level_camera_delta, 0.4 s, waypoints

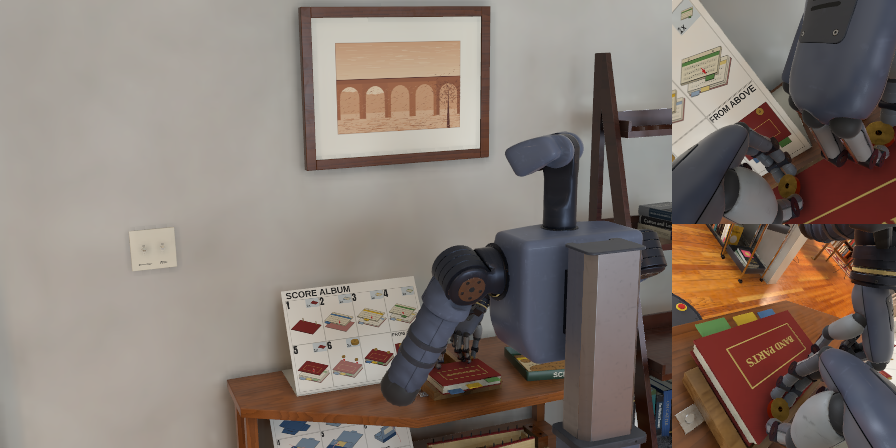R 360 817 1996, 0 100 0, -72 0 -69, 18, tips 15 29 124, 24 62 125, 7 62 126, -10 41 65, -21 39 58. L 257 817 1961, 0 100 0, 37 0 -93, 18, tips 16 -29 124, 24 -62 125, 7 -62 126, -10 -40 65, -21 -39 58. Base. Camera 886, -1 20 98, 100 3 0

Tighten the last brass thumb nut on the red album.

R500500499501580500485t502512497i499496499m500494497r500500495l501500497 L500499500500581500485t500485497i499506499m499507498r500500495l501500497 B500500500
